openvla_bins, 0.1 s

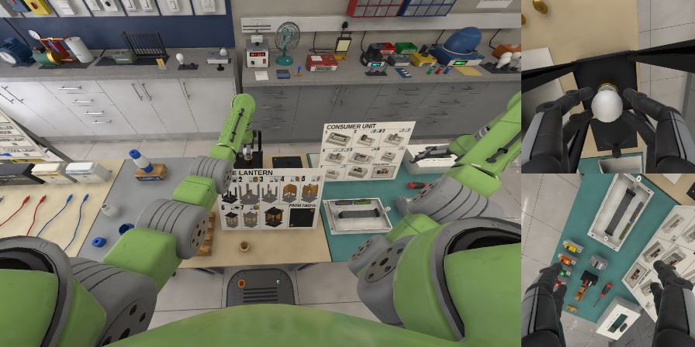R 587 -3 574, 0 55 83, -55 -70 46, 126, tips 18 -74 147, 18 74 147, -18 74 147, -18 -74 147. L -65 -110 848, 1 55 83, 15 -82 55, 43, tips 19 29 147, 18 -30 147, -18 -30 147, -18 30 147. Base. Head -2 56. Camera 794, 0 -55 -83

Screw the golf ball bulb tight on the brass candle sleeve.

128 128 128 128 128 128 255 128 128 128 128 128 128 128 128 128 128 128 128 128 128 128 128 104 92 86 128 128 128 128 128 128 128 128 128 128 128 128 128 128 128 128 128
